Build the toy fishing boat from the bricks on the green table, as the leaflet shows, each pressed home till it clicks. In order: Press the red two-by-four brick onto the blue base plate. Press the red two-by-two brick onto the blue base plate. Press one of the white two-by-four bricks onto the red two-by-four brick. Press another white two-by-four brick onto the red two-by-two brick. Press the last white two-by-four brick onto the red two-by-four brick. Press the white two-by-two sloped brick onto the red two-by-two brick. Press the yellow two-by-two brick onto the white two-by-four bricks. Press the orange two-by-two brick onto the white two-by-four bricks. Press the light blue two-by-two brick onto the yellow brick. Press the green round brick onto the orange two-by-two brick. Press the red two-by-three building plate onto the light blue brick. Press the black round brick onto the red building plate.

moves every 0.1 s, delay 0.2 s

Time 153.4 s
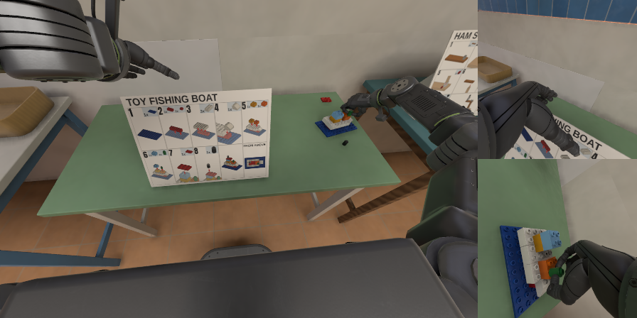C556 R618622386523593527424500566005t514526590i516549591m505538553r491536547l482535542e609566291 L458548333545567559579499439081t513510603i518411604m503411605r489410602l476412586e391511258

R500502500t502507498
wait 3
R500503500
R500505500
R500506500
hold
R501506500
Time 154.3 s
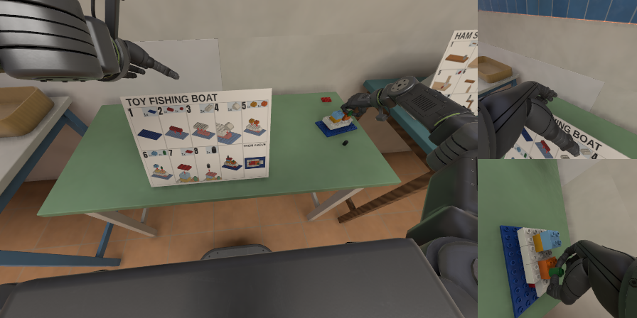C556 R618621385523593527424500565005t515526590i516549591m505538553r491536547l482535542e609566291 L458548333545567559579499439081t513510603i518411604m503411605r489410602l476412586e391511258

R501506501
hold
R500506501
R499506500
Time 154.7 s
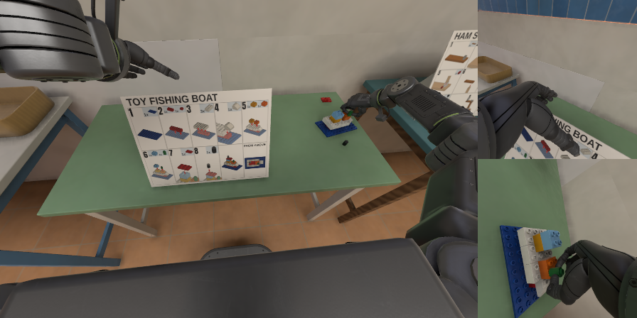C556 R618622386523593527424500565005t515526590i516549590m505538553r491536547l482535542e609567291 L458548333545567559579499439081t513510603i518411604m503411605r489410602l476412586e391511258

R499506499t503508497
hold
R501506498
R501505499
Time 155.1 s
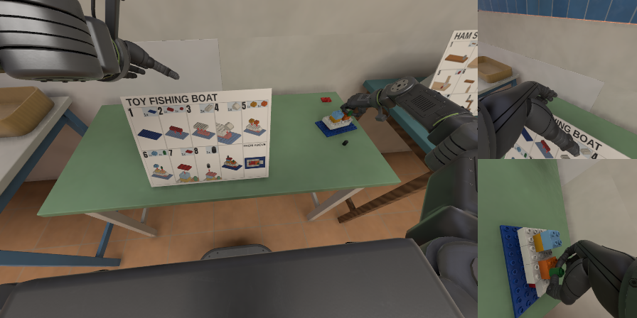C556 R618622386523593527424500566005t515526590i516549590m505538553r491536547l482535542e609567291 L458548333545567559579499439081t513510603i518411604m503411605r489410602l476412586e391511258

R501505500
R500503500
R499501499
R499500499
hold
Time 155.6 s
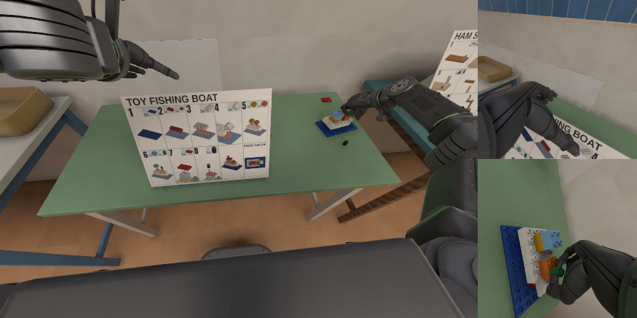C556 R618622386523594527424500565005t515526590i516549591m505538553r491536547l482535542e609567291 L458548333545567559579499439081t513510603i518411604m503411605r489410602l476412586e391511258

hold
hold
R500500499t501506498i500494497
Rt501502499i500498499
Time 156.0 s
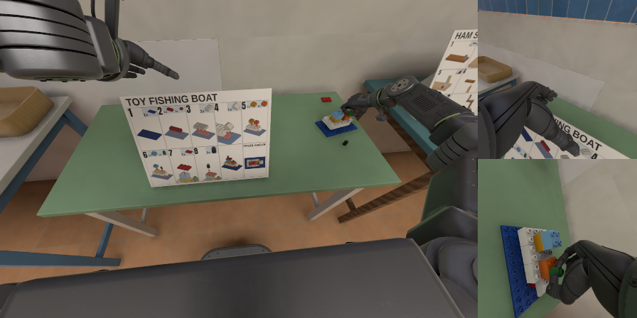C556 R618622385523594527424500565005t516526590i516549591m505538553r491536547l482535542e609566290 L458548333545567558579499439081t513510603i518411604m503411605r489410602l476412586e391511258

R500499499t500499500i500501500
Rt500498500
R499499499t500497500i501502500
R499497499t500497500i500502500
R497488500500501501500t499495500i499507500m500500501r500499501l500500501
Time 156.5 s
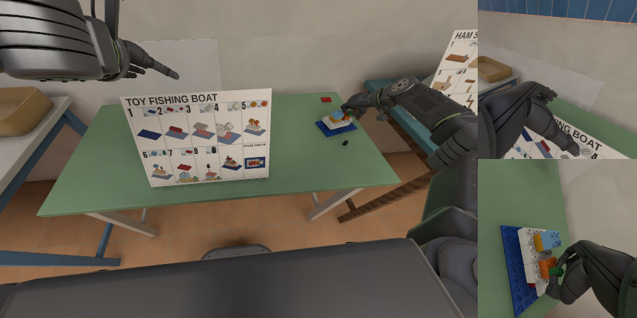C556 R618621385523594526424501565007t516524590i516551591m505538553r491536547l482535542e609566290 L458548333545567558579499439081t513510603i518411604m503411605r489410602l476412586e391511258

R494480501499504501500t498490500i498512500m500499505r500498503l500499503
R486481503497509503500t497491501i497514500m500499506r500499505l501498505e502484499
R478487505495515505500t498493500m500499506l500499503
R472494507495519507500m500500504r500500502
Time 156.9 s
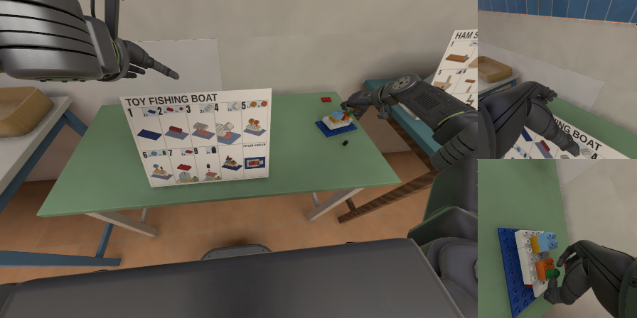C556 R617618385523594526425500566017t515518590i515558591m505537555r491535548l481534544e610565289 L458548333545567558579499439081t513510603i518411604m503411605r489410602l476412586e391511258

R469498507494521507500m500500503r500500502l500500501
R468499507495522508500
R467499507495522508500r500500502l501500501
R467501507495523509500r500500502l501500501
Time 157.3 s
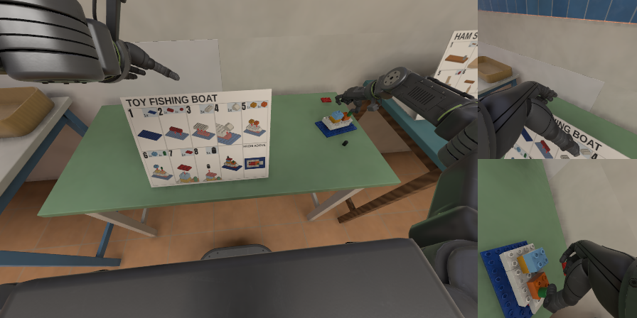C556 R610616387521596517438500579028t513511590i513567591m505536561r491534552l481533547e610561290 L458548333545567558579499439081t513510603i518411604m503411605r489410602l476412586e391512258

R468501508496523509500l500500501
R468503507496523509500l500500501
R469504507497522509500l500500501
R469508506498522510500
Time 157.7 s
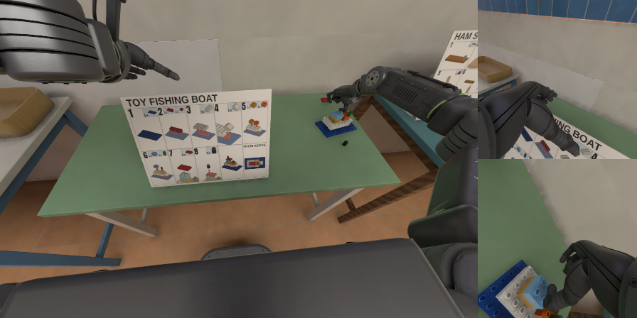C556 R598616389514599506462500592028t513511590i513568591m505536562r491534555l482533548e606558294 L458548333545567558579499439081t513510603i518411604m503411605r489410602l476412586e391512258

R471510506498522510500l501500501e488496511
R476512505499519508500
R482511504499515507500
R489509502500510504500
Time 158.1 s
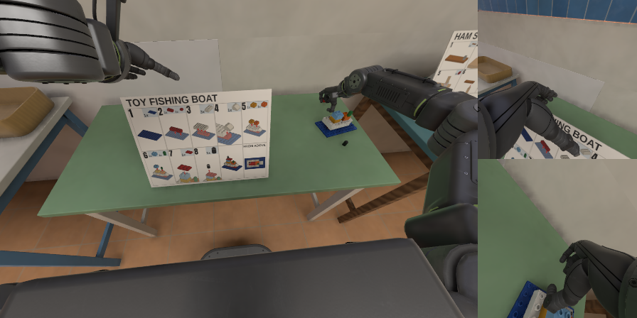C556 R590618391506600501482500598028t513511590i513568591m505536562r491534555l482533549e604558297 L458548333545567558579499439081t513510603i518411604m503411605r489410602l476412586e391512258

hold
hold
hold
hold
